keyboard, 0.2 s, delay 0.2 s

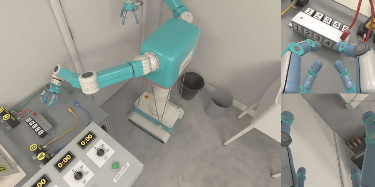R -56 708 1172, 0 100 0, -56 0 -83, 126, tips 0 -73 123, 72 0 123, 0 72 123, -72 0 123. L -529 896 545, -37 51 -78, -62 -76 -20, 34, tips 0 24 123, 24 0 123, 0 -24 123, -24 0 123. Base. Camera 982, 3 82 58, 100 -4 0

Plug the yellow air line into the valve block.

L> d19 f1 s1 i10 q8 j1
